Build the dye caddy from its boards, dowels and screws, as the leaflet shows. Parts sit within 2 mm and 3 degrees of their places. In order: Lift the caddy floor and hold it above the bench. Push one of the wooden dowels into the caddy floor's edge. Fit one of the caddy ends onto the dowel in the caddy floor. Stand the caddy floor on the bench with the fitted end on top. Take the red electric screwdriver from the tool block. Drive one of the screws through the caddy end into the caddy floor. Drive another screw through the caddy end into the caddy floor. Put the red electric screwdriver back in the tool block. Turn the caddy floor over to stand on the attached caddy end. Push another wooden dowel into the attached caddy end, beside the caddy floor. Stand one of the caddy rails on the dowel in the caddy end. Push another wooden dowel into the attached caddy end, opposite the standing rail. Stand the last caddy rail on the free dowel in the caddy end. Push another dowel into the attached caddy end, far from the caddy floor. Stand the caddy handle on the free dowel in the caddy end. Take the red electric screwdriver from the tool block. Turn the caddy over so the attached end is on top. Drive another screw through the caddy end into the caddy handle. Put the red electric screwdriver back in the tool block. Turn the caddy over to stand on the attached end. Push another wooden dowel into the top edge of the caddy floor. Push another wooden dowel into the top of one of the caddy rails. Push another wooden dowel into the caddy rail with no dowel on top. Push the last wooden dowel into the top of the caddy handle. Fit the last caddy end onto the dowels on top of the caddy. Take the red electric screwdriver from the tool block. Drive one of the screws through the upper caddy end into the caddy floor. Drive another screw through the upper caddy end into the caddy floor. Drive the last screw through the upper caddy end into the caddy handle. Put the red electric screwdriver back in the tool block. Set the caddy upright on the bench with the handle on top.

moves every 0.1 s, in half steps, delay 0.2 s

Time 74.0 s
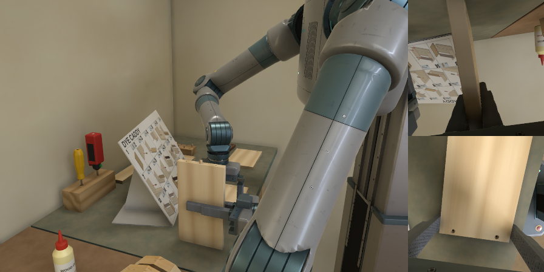C517 R511633471500600500594500467128e506545553 L490603436406500535465500406015e523573340

R502450501
R500428500
R501404498503502500500
R500392497503506500500
R501394496501514498500
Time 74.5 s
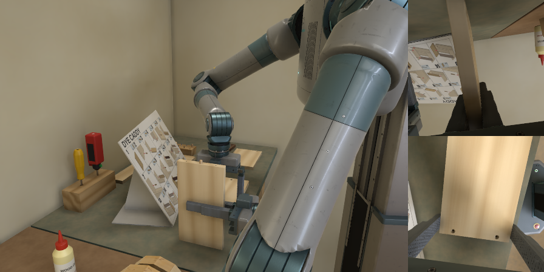C517 R511624471500600499594500467128e504541554 L490603436406500535465500406015e523573340

R499398492500526500500
R498400486500540500500
R496394479503554500500
R492388474503566500500e466472465
R491384466503574500500e459466454
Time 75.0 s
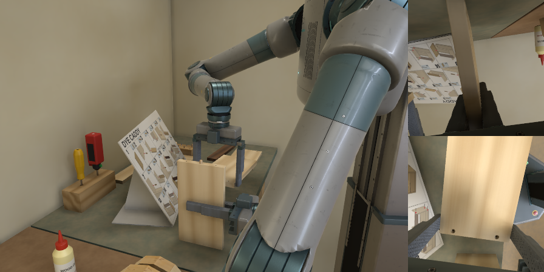C517 R511601469500600499586500450128e498532554 L490603436406500535465500406015e523573340

R489386462500576500500e452438451
R488392459500578500500e446420445
R485398456500578500500e445398446
R488408453501578498500e453410442
R486418452501578498500e463430442
